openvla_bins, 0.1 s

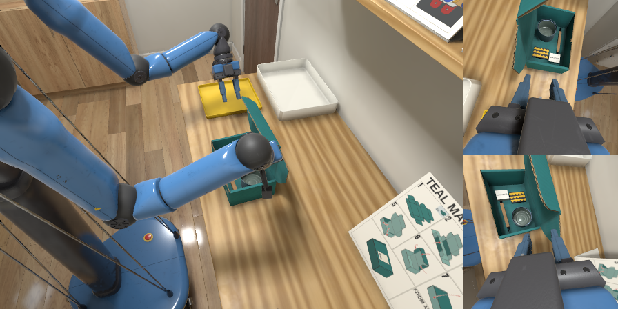R 97 18 820, 23 11 97, 91 -39 -17, 41. L -1 -211 1081, 20 96 20, -96 23 -18, 41. Base. Camera 867, -2 -66 -75

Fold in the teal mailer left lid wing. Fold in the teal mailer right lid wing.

132 133 125 130 115 133 112 137 123 125 126 129 127 112 128 128 128
